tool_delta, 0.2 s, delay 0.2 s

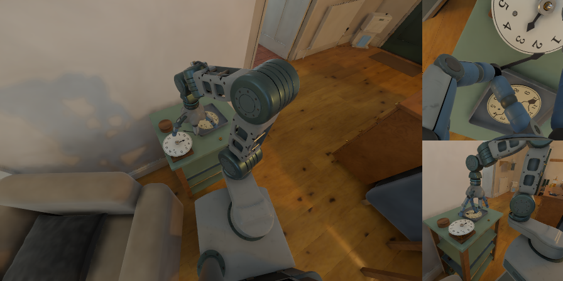R -76 558 437, 0 100 1, -24 -1 97, 1, tips 0 -10 155, 100 0 155, 0 10 155, -99 0 155. Base. Camera 713, 0 83 56, 100 0 0

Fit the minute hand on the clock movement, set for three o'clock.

R576503501501500589499t500509495i499500501m500486491r501500500 B500500500
